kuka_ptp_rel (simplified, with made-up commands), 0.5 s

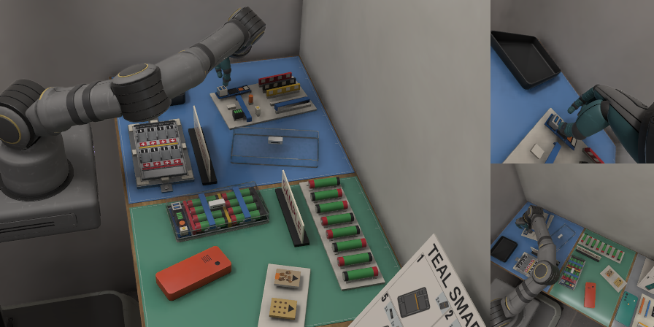R joints -146 -68 -98 84 -36 64 -62, 484 203 59, 1 -1 -100, -18 98 -1, 12, tips 13 22 104, 13 57 105, 5 36 62. Torso joints 470. Base. Camera 228 -1201 1043, 16 74 -66, 98 -21 1

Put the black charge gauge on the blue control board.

PTP_REL {A1 8.90, A2 -1.86, A3 0.21, A4 -0.66, A5 0.00, A6 4.40, A7 -7.03}
GRIP(13.7)
SET_thumb({thumb_x -1.3, thumb_y -1.6, thumb_z 0.6})
SET_index({index_x 0.0, index_y 1.1, index_z 0.5})
